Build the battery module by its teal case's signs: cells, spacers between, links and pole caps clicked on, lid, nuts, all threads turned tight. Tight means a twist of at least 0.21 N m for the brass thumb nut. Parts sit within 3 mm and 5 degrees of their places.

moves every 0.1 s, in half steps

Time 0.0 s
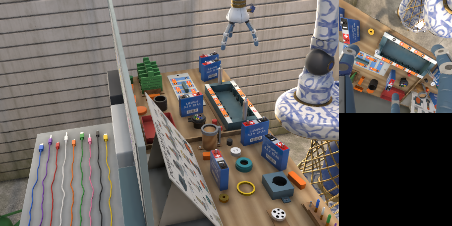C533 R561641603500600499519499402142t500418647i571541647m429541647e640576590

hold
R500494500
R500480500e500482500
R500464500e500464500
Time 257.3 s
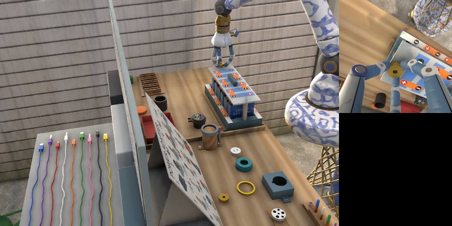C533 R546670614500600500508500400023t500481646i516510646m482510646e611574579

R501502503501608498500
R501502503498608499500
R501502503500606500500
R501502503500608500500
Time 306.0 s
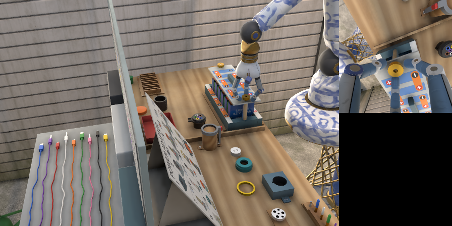C533 R561671540500600500417500555038t500472646i523513646m477513646e628566555

R500500500500390500500
R500500500500392500500
R500500500500392500500
R500500500500390500500
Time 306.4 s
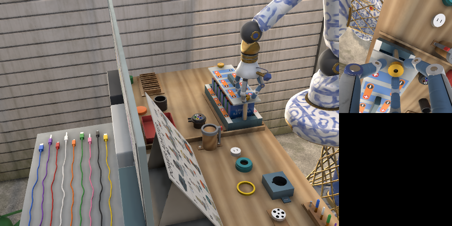C533 R561671540500600500402500479038t500472646i523513646m477513646e628566555

R500498500500390500500
R500498500500390500500
R500500500500392500500
R500500500500390500500
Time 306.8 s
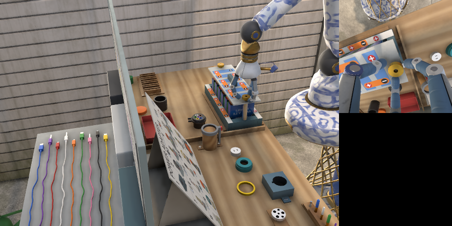C533 R561671540500600500447500415038t500472646i523513646m477513646e628566556

R500500500500390500500
R500500500500392500500
R500500500500390500500
R500500500500390500500
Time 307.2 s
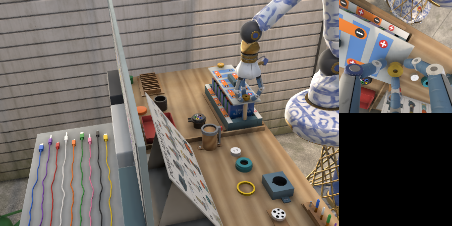C533 R561671540500600500524500403038t500472646i523513646m477513646e628566556

R500500500499390502500
R500500500499390502500
R500498500502392501500
R500498500502394501500t500502500i499499500m501499500
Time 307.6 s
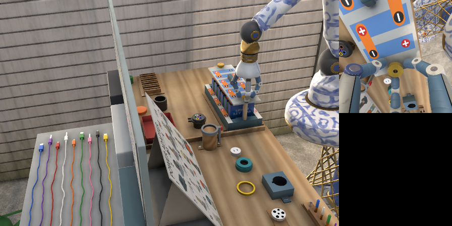C533 R561671540500600500586500449038t500472646i523513646m477513646e628566556

R500500500500406500500t500505500i497498500m503498500
R499500502500426500500
R500500500500458500500t500505500i497498500m503498500
Rt500505500i497498500m503498500
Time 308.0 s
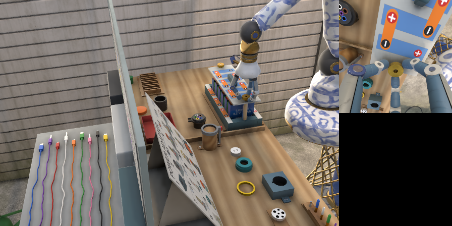C533 R561671540500600500600500500030t500477646i520512646m479511646e628566557

Ri497498500m503498500
Rt500499500i497498501m504498501
R500500500500504500500t500499500i497498501
R500500500500522500500t500504499i498499499m502499499
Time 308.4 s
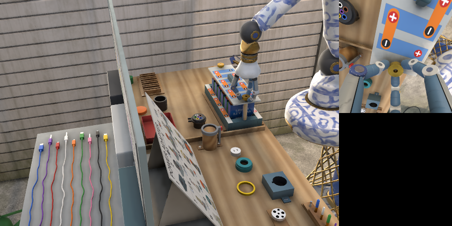C533 R561671540500600500600500500027t500478647i518510647m482510647e628566557

R500500500500546500500t500509497i492496496m508496496
R500500500500574500500t500513495i486493492m513492492
R500500500500594500500t500509496i490495495m510494495
R502500501500602500500t500509496i489496495m509493495
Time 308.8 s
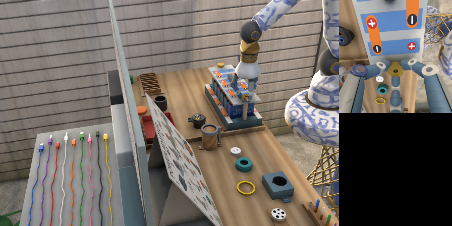C533 R561671540500600500588500453023t500480646i518509646m483510646e628566556

R502498501500604500500t500510496i488495494m511493494
R500498500500606500500t500512495i486494493m512492493
R500500500498606499500m513491493
R500500500498606499500
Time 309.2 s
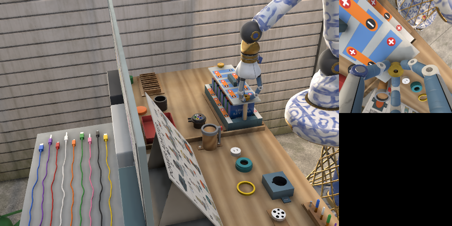C533 R561671540500600500531500405023t500480646i517509646m483510646e628566556

R500498500500606500500i486494493
R501498498500606500500
R500500500500606500500
R498500499500606500500e497500505
